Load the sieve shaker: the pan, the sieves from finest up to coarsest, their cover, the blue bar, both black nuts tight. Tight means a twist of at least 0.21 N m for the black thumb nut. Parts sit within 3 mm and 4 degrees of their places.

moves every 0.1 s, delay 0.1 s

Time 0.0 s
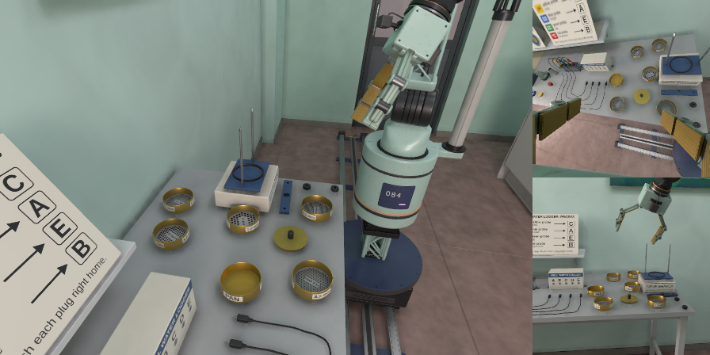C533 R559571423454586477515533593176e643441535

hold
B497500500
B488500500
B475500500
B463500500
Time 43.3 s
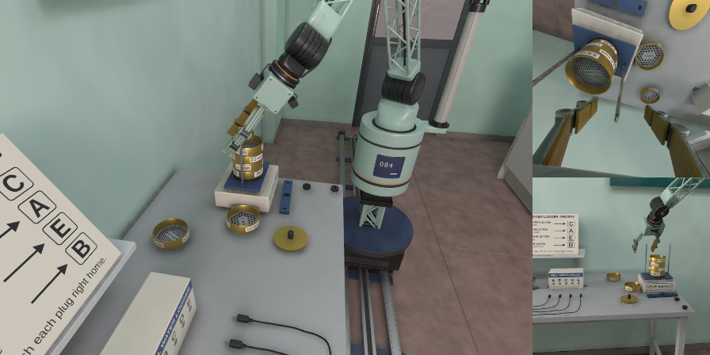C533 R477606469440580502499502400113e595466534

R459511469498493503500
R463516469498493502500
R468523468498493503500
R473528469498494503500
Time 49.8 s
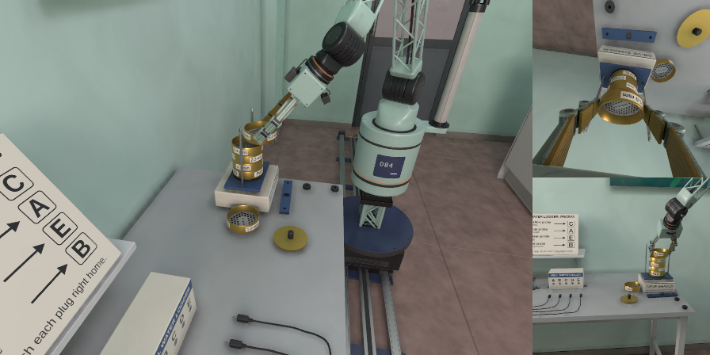C533 R502605488438578512480500402105e610457542

R477501504
R481504504
R488508502
R495509501
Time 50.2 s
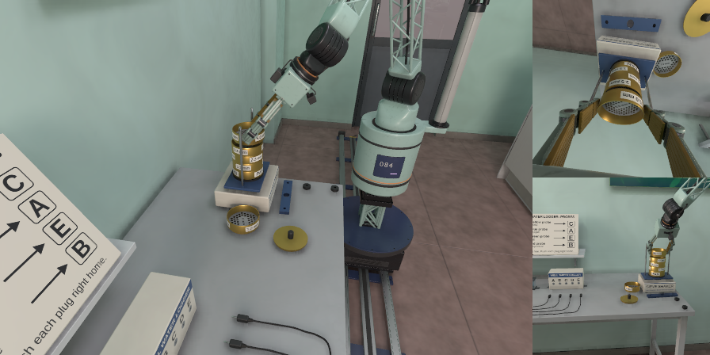C533 R493607490439578512480500402105e605459542

R499508501
R501506500
R500506500
R500504500
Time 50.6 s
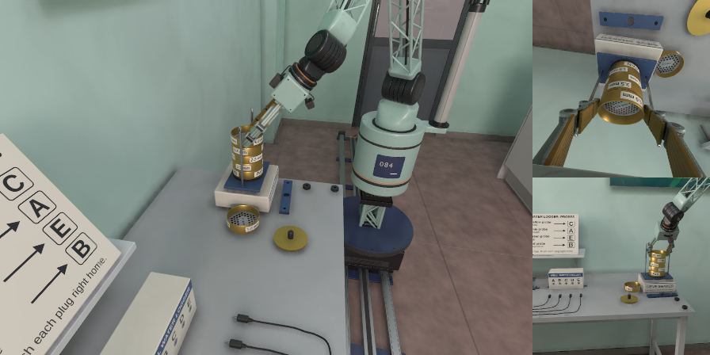C533 R493610490438577512480500402105e602460540

hold
hold
R500500500500500500500
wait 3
R500500500500500500510
R500500500500500500508
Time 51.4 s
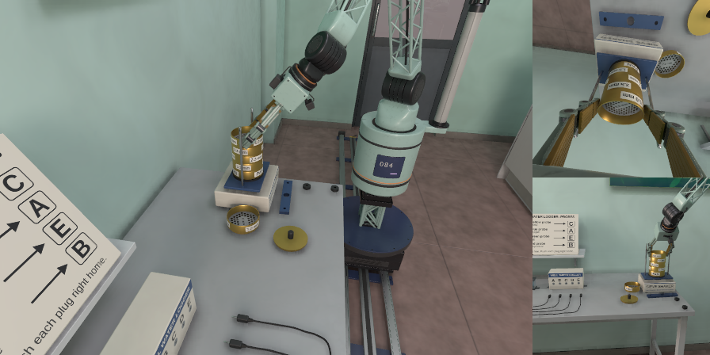C533 R493610490438577512480500402105e602460540

hold
hold
hold
hold
R510494497
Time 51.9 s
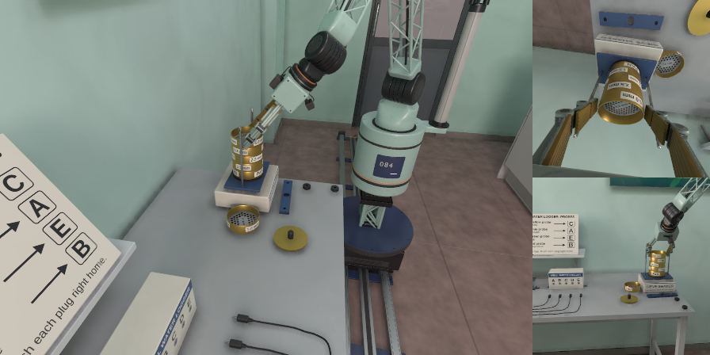C533 R493610490438577512480500402113e602460540

R521489493500502499500
R529489482500507499500
R528498469500513499500
R518511460501518499500
